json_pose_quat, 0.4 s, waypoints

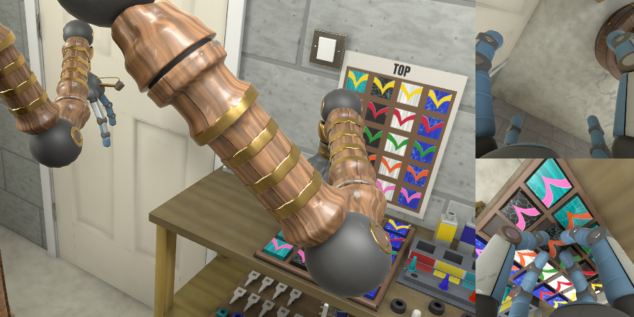R 584 -337 862, 1 0 -100, 98 21 1, 31, tips 0 -26 178, 27 -1 179, 0 25 179, -27 -1 179. L 518 434 855, 0 0 -100, 0 -100 0, 195, tips 0 110 179, 110 0 179, 0 -110 179, -110 0 179. Base. Camera -280 -710 1461, 73 52 -44, 61 -78 10
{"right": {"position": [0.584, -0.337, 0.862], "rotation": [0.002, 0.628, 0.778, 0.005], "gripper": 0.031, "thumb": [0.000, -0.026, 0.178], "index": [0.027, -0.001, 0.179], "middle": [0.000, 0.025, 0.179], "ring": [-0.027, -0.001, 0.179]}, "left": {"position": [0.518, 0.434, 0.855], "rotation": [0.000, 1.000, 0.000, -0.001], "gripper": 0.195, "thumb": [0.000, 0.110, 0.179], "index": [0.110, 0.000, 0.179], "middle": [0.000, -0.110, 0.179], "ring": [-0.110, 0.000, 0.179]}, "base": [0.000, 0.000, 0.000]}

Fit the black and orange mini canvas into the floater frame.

{"right": {"position": [0.576, -0.353, 0.847], "rotation": [0.003, 0.661, 0.751, 0.000], "gripper": 0.016, "thumb": [0.000, -0.021, 0.176], "index": [0.018, 0.000, 0.175], "middle": [0.000, 0.017, 0.175], "ring": [-0.018, 0.000, 0.175]}, "left": {"position": [0.519, 0.434, 0.854]}}
